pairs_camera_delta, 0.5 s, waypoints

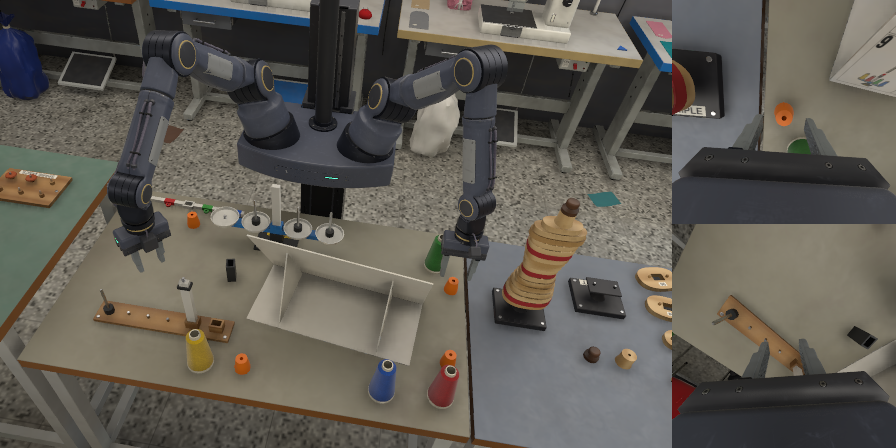R -442 89 1230, -6 71 70, 77 -41 49, 42. L 319 131 1368, -8 80 60, -99 -15 6, 60. Base. Camera 1099, 6 -71 -70

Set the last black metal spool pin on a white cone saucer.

R: position x=-99 y=+37 z=-24 rotation rx=+2.6 ry=-30.9 rz=-30.6 | L: position x=+0 y=+0 z=+0 | base forward=+0 left=+0 turn_left=+0.0
